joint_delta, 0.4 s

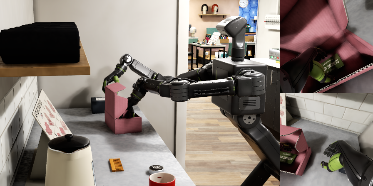R joints 58 40 -14 70 64 -89 14, 605 -349 141, -6 47 -88, 100 0 -7, 26, tips 15 27 124, 21 67 126, 4 68 126, -12 68 121, -28 70 109. L joints 84 -8 -91 64 48 -81 84, 570 -119 33, 0 -1 -100, -99 -15 0, 72, tips 15 -3 125, 21 -90 125, 4 -90 125, -12 -91 122, -27 -89 109. Torso joints 398. Base. Camera 815 1769 576, -17 -97 -20, -99 17 0

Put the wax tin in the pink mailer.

R498500501501500501500501t500499500i500500499m500500500r500500500 L559512537569542425512500t500500500i500500500m500499500r500500500l499497499 T501
